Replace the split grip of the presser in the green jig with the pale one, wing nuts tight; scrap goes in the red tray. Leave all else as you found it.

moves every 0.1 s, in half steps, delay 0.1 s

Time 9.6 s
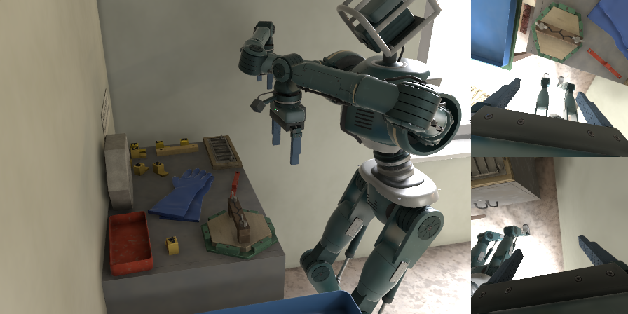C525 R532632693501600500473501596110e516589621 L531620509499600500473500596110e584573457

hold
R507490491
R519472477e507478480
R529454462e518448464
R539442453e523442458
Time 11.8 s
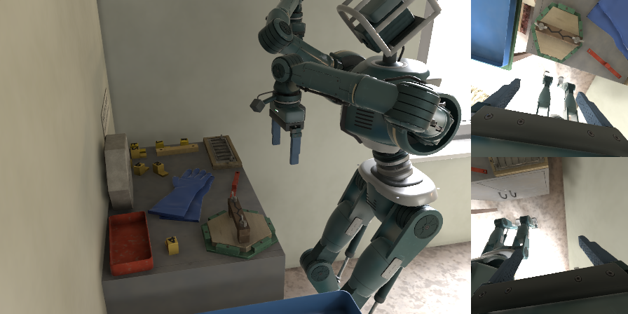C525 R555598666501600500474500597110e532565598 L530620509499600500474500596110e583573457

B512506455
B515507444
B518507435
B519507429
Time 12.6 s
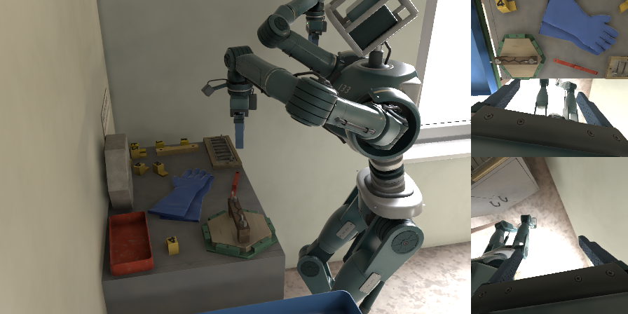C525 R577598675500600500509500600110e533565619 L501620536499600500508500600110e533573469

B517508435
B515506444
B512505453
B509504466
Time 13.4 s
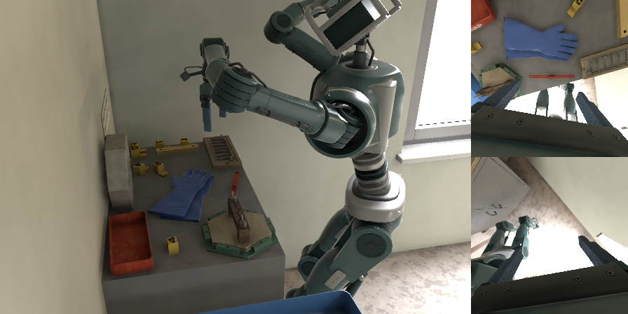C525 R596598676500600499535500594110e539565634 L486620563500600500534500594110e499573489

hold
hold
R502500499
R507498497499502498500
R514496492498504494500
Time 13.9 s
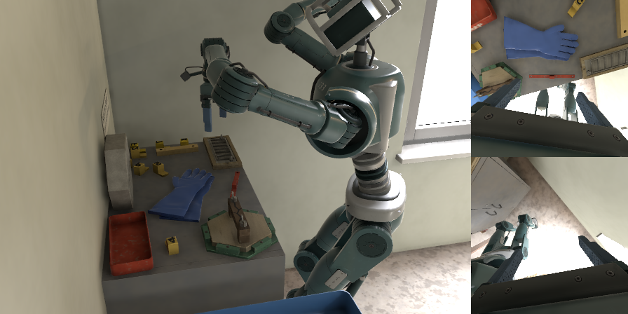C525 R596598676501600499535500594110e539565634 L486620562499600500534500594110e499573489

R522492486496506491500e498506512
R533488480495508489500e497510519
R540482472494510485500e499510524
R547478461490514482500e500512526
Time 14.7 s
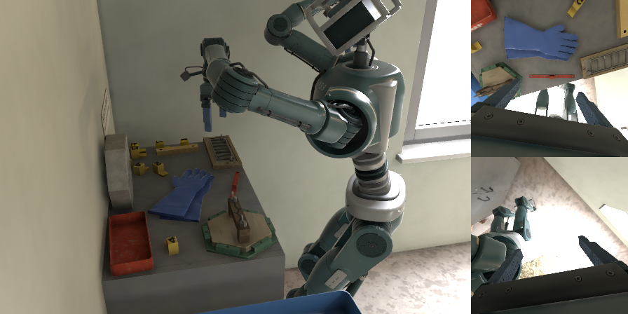C525 R611591663519597488549501587110e539569643 L486620563499600500534500594110e499573489

R530450407480530474500e503526542
R515446396478534474500e505530548
R495442385477538475500e509534553
R474442381474540479500e510538554
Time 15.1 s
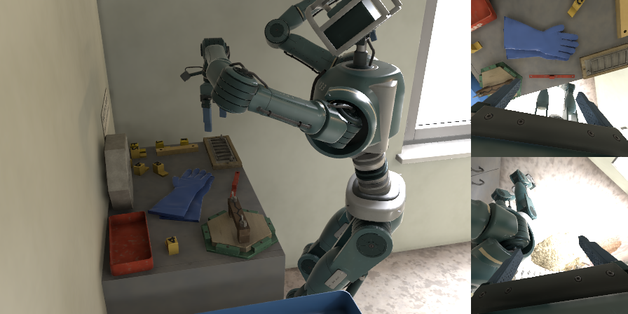C525 R617580644533589470567501574110e540574652 L486620562499600500534500594110e499573489

R446446377473542481500e514540555
R416450377469542487500e515548557
R389460384466536497500e519552555
R372470402463526511500e520554552
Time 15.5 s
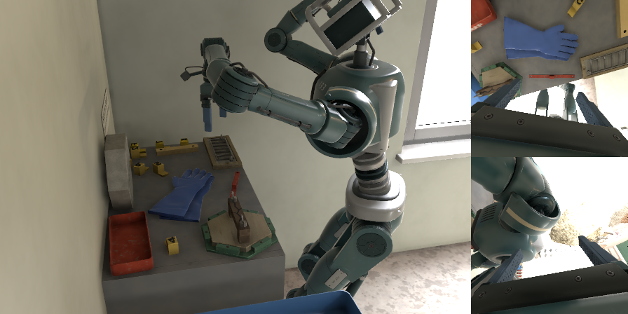C525 R607569619531577444586502551110e542582663 L486620562499600500534500594110e499573489

R376482426465512525500e519552546
R392490450468500537500e517546536
R407496463470494543500e513544525
R417498472474490548500e514538522
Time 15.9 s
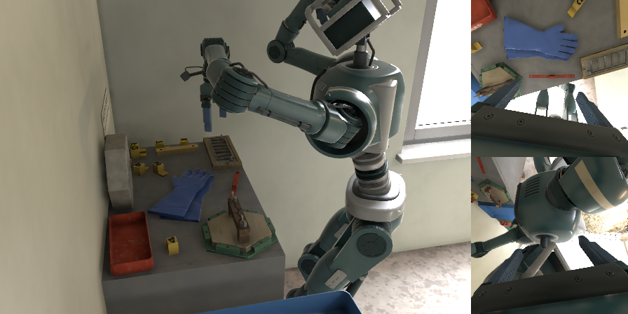C525 R581565602515564425588525539110e546593672 L486620563499600500534500594110e499573489

R420500479479488552500e513538521
R425504482485486556500e512534519
R428510483491486556500e510528513
R429516482496486558500e505526507
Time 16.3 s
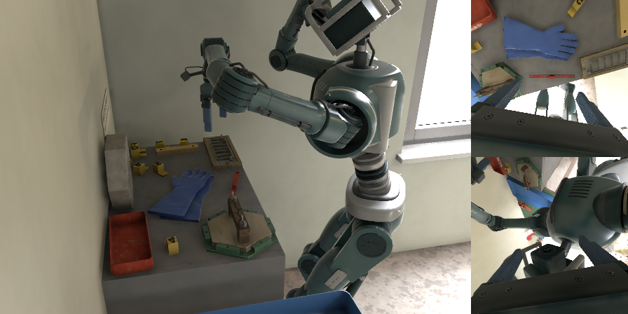C525 R564566597500555416569561540110e548601676 L486620563499600500534500594110e499573489

R429522480501486558500e503522503
R431532475509486557500e501518502
R433544470517484556500e496514495
R439556463522482553500e490508487
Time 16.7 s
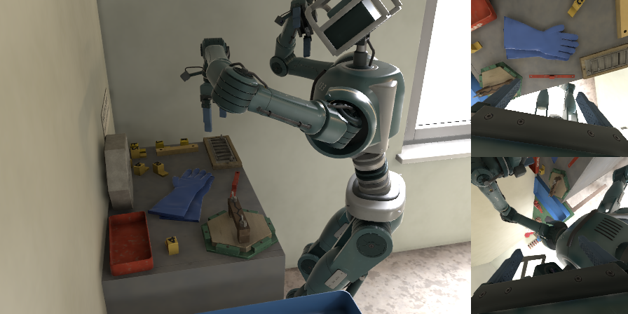C525 R549571592487553416533582546110e549606676 L486620563499600500534500594110e499573489

R445568456529478553500e487506484
R451578451537476552500e479500476
R462584451540472548500e477496471
R472586453542470543500e477492471
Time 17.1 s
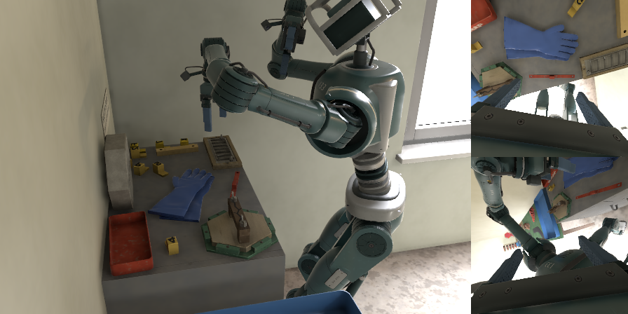C525 R537585583478563425493575565110e546607673 L486620563499600500534500594110e499573489

R479580461540472538500e479492472 Le499502498
R486574467536472535500e481490475
R491564473533474532500e482492477
R495556478529476527500e484494478
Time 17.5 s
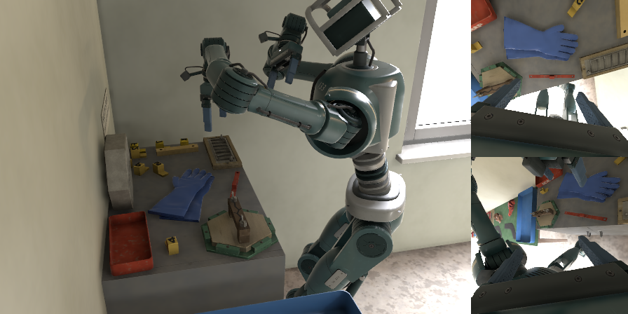C525 R532602575473575440458547578110e541606667 L486620563499600500534500594110e499573489

R495548483526478521500
R496542486523480519500
R498534490517484515500
R500524494512488512500
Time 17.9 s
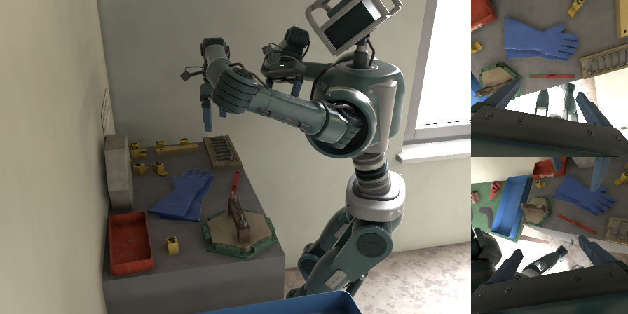C525 R531613571469581450439523576110e538605663 L486620563499600500534500594110e499573489

R500516496508492508500
R501508497506496504500
R499502498503498501500
R500500500
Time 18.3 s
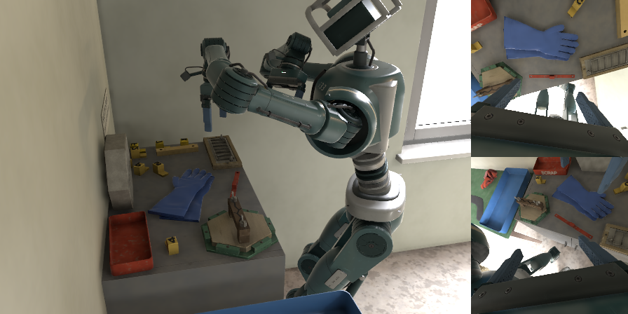C525 R531617569467582454433513573110e537605661 L486620563499600500534500594110e499573489

hold
hold
R492516475497496503460 L506506474500496500460
R482532447495492509460 L512514445500492500460
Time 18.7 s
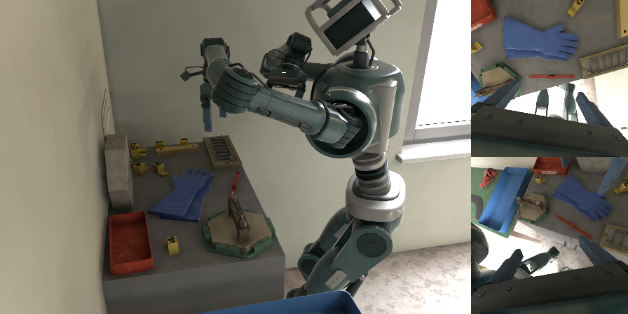C525 R531617569467582454432513572110e537605661 L486620563499600500534500594110e499573489

R476546423492490512460 L518522419500488500460
R472554412489488515460 L523526404500484500460e541528411
R470558408490486517460 L525528399499482498460
R469556407490486517460 L525528399499482498466
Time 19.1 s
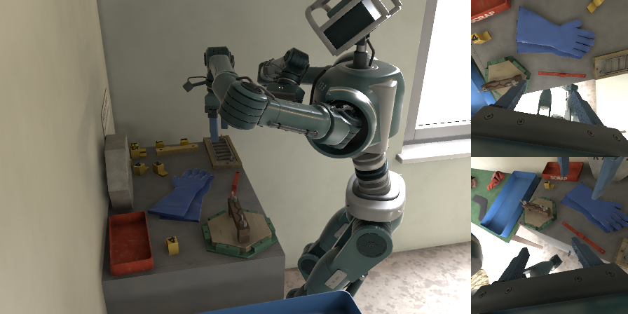C525 R527626555464577447426511567079e533611653 L489625547499600501526500597083e505578474

R471558404489486515460 L524528397499484498500
R471558406489488515460 L524528397498484501500
R470558408488488518460 L524528397498482501500
R470560408488486518460e501550445 L524528397498482501500
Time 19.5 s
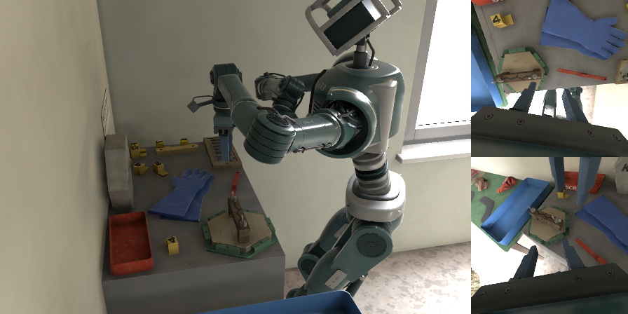C525 R521638535461569438419507558043e530620641 L494631525500600501514499599049e518590455

R472566417489486515466e507554449 L522526397499484498500
R473572425491488515500 L522528397499484498500
R478572442493492509500 L522532402497486499500
R482568458 L520538409498488501500
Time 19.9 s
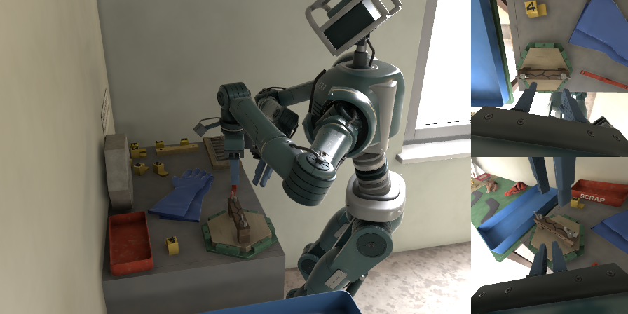C525 R515652517460559430413501550007e531630630 L499637503500600501501499600049e537606443

R485552476 L516544430
R490534487 L511548454e563520491
R496518495 L505540476e541498494
L501528491e520490496
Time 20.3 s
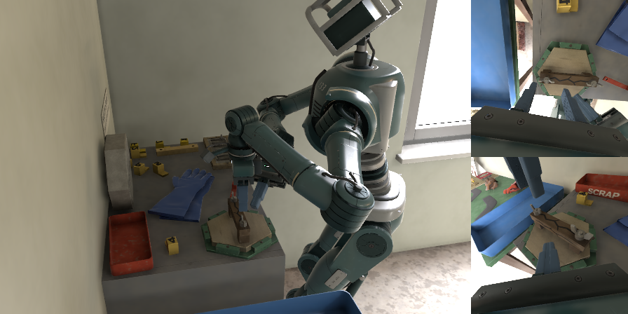C525 R512664510460557428413501549000e533636626 L503646488500600501496499600049e554616439

L499514498e506496500
R500500500
hold
hold
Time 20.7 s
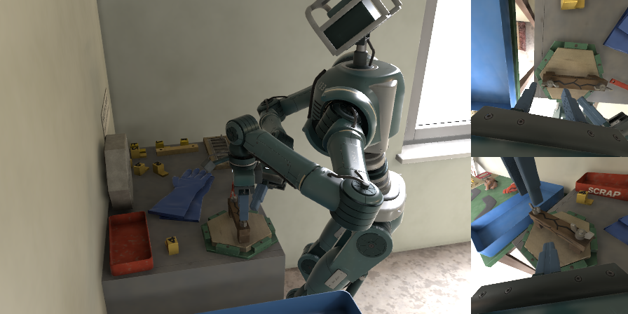C525 R512664510460557428413501549000e533636625 L503650487500600500496500600049e557615438

hold
R500506500 L499516503499498498500
R500514500 L499530503499496498500
R499518503 L501534502
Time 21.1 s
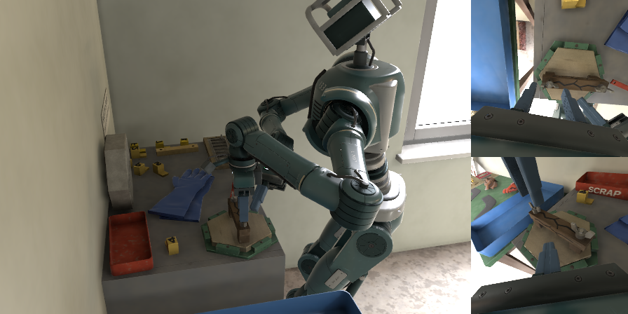C525 R512665510460557428413501549000e534637625 L503652487500600500495500600049e557615438

R501518502 L502528499
R501518502 L502516499
R498518501
R498516501
